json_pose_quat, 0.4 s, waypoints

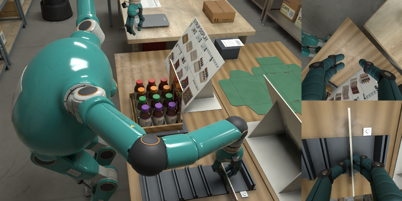R 527 -408 45, 9 0 -100, 100 0 9, 2, tips 0 -10 146, 12 9 147, -12 9 147. L 313 395 193, 1 0 -100, 75 66 0, 35, tips 0 26 146, 12 -26 147, -12 -25 146. Base. Camera 171 -882 856, 13 73 -67, 99 -16 1
{"right": {"position": [0.527, -0.408, 0.045], "rotation": [0.030, 0.706, 0.707, 0.031], "gripper": 0.002, "thumb": [0.000, -0.010, 0.146], "index": [0.012, 0.009, 0.147], "middle": [-0.012, 0.009, 0.147]}, "left": {"position": [0.313, 0.395, 0.193], "rotation": [0.003, 0.414, 0.910, 0.000], "gripper": 0.035, "thumb": [0.000, 0.026, 0.146], "index": [0.012, -0.026, 0.147], "middle": [-0.012, -0.025, 0.146]}, "base": [0.000, 0.000, 0.000]}

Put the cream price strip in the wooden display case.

{"right": {"position": [0.527, -0.408, 0.051], "gripper": 0.000, "thumb": [0.000, 0.001, 0.141], "index": [0.012, 0.000, 0.144], "middle": [-0.012, 0.004, 0.144]}, "left": {"position": [0.314, 0.395, 0.193]}}
